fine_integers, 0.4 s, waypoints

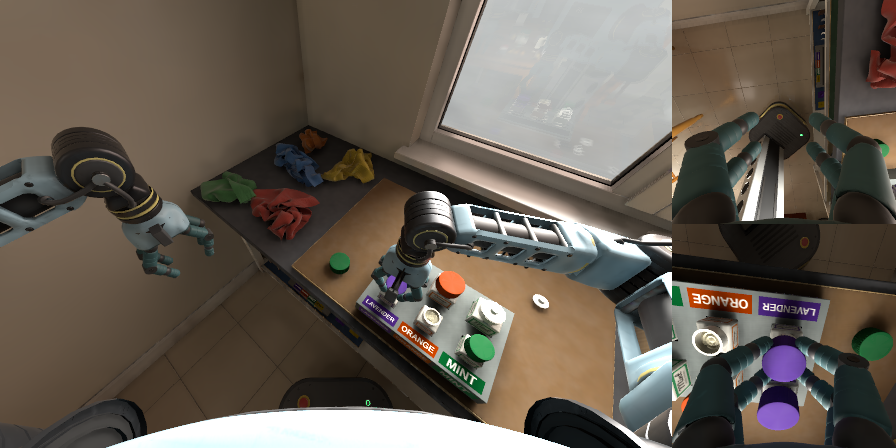R 336 -133 109, 0 0 -100, 53 84 0, 22, tips 19 -19 130, 19 19 130, -19 20 130, -19 -19 130. L 364 296 193, 0 0 -100, 68 -73 1, 51, tips 19 34 131, 19 -34 131, -19 -34 131, -19 34 131. Base. Head 0 51. Camera 129 0 581, 63 0 -78, 0 -100 0
33582,-13341,10948,-8744,-30156,-21,2204,1921,-1882,12994,1857,1942,13031,-1857,1986,13045,-1857,-1946,13022,36399,29623,19289,29206,11441,53,5140,1864,3352,13101,1857,-3408,13135,-1857,-3393,13140,-1857,3376,13110,0,0,0,-26,8878

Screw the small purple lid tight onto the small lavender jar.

33676,-13255,9798,-13054,-28638,31,750,1866,-506,12498,1857,-293,12104,-1857,-287,12103,-1857,296,12093,36396,29631,19286,29206,11442,49,5151,1906,3338,13077,1857,-3398,13142,-1857,-3384,13146,-1857,3367,13116,-1,0,-2,-29,8878
